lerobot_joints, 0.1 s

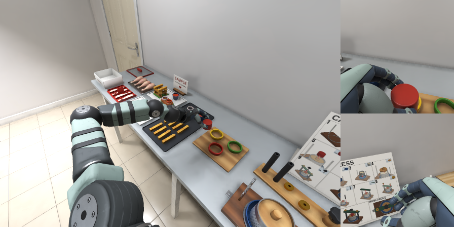R joints 142 81 53 116 42 11 -2, 547 -311 265, 47 66 -58, 81 -59 -1, 21, tips 13 23 104, 18 56 105, 4 55 105, -11 56 102. L joints 125 89 50 113 26 13 -20, 542 366 155, 47 -62 -63, -80 -60 -1, 37, tips 13 -14 104, 19 -65 106, 5 -64 105, -8 -37 47. Torso joints 757. Base. Head 53 39. Camera 106 71 621, 47 61 -64, 79 -61 0
{"right_j1.pos": 141.5, "right_j2.pos": 81.3, "right_j3.pos": 53.4, "right_j4.pos": 116.3, "right_j5.pos": 42.4, "right_j6.pos": 11.2, "right_j7.pos": -2.1, "right_grip.pos": 25, "right_thumb_x.pos": 13.0, "right_thumb_y.pos": 22.6, "right_thumb_z.pos": 104.0, "right_index_x.pos": 17.7, "right_index_y.pos": 56.0, "right_index_z.pos": 105.1, "right_middle_x.pos": 3.8, "right_middle_y.pos": 55.4, "right_middle_z.pos": 105.0, "right_ring_x.pos": -10.7, "right_ring_y.pos": 56.1, "right_ring_z.pos": 102.4, "left_j1.pos": 125.4, "left_j2.pos": 88.8, "left_j3.pos": 50.1, "left_j4.pos": 112.6, "left_j5.pos": 25.9, "left_j6.pos": 13.3, "left_j7.pos": -20.1, "left_grip.pos": 46, "left_thumb_x.pos": 12.8, "left_thumb_y.pos": -14.5, "left_thumb_z.pos": 104.1, "left_index_x.pos": 19.4, "left_index_y.pos": -64.7, "left_index_z.pos": 105.5, "left_middle_x.pos": 5.2, "left_middle_y.pos": -63.6, "left_middle_z.pos": 105.3, "left_ring_x.pos": -8.4, "left_ring_y.pos": -36.6, "left_ring_z.pos": 46.6, "t1.pos": 757.2, "forward.pos": 0.0, "left.pos": 0.0, "turn_left.pos": 0.0, "pan.pos": 52.6, "tilt.pos": 39.2}

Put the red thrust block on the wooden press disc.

{"right_j1.pos": 141.4, "right_j2.pos": 81.2, "right_j3.pos": 53.4, "right_j4.pos": 116.2, "right_j5.pos": 42.3, "right_j6.pos": 11.2, "right_j7.pos": -2.1, "right_grip.pos": 25, "right_thumb_x.pos": 13.0, "right_thumb_y.pos": 22.7, "right_thumb_z.pos": 104.0, "right_index_x.pos": 17.7, "right_index_y.pos": 56.0, "right_index_z.pos": 105.1, "right_middle_x.pos": 4.0, "right_middle_y.pos": 55.7, "right_middle_z.pos": 104.5, "right_ring_x.pos": -10.7, "right_ring_y.pos": 56.3, "right_ring_z.pos": 102.4, "left_j1.pos": 125.4, "left_j2.pos": 88.7, "left_j3.pos": 50.1, "left_j4.pos": 112.5, "left_j5.pos": 25.9, "left_j6.pos": 13.2, "left_j7.pos": -20.1, "left_grip.pos": 28, "left_thumb_x.pos": 14.8, "left_thumb_y.pos": -31.5, "left_thumb_z.pos": 100.4, "left_index_x.pos": 18.6, "left_index_y.pos": -55.4, "left_index_z.pos": 104.2, "left_middle_x.pos": 5.3, "left_middle_y.pos": -54.9, "left_middle_z.pos": 103.2, "left_ring_x.pos": -8.4, "left_ring_y.pos": -36.6, "left_ring_z.pos": 46.6, "t1.pos": 757.2, "forward.pos": -10.0, "left.pos": -59.1, "turn_left.pos": 5.4, "pan.pos": 52.5, "tilt.pos": 39.2}
